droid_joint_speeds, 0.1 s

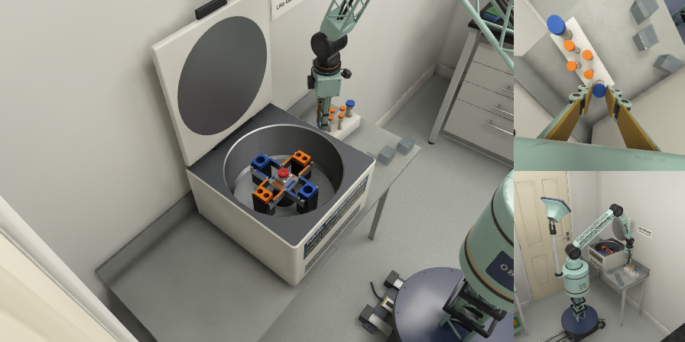R joints 97 51 106 0 23 -51, -60 -753 134, 0 0 -100, 71 70 0, 33. Torso joints 237. Base. Camera 875 -159 1167, -45 -46 -77, -66 74 -6

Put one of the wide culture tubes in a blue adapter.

[-0.01, -0.25, 0.03, 0.00, 0.22, 0.00, 1.00, 0.000, 0.000, 0.000, 0.00]
